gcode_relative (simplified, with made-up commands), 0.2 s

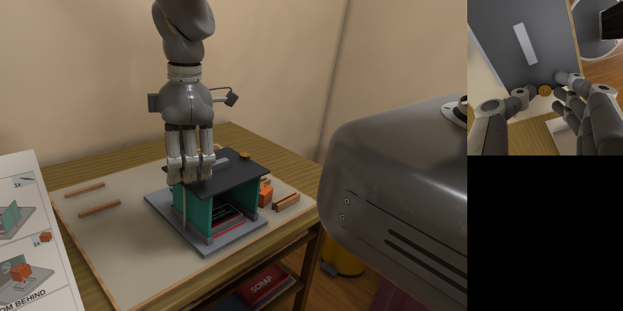R 515 77 181, -2 0 -100, -95 32 2, 29, tips 0 -27 176, 30 25 178, 0 25 178, -30 25 178. Base. Camera 19 363 504, 69 -57 -45, -61 -79 7

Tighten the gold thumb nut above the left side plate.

G91 G1 X-0.4 Y0.3 Z-0.2 A0.1 B0.4 C24.8 S29.5
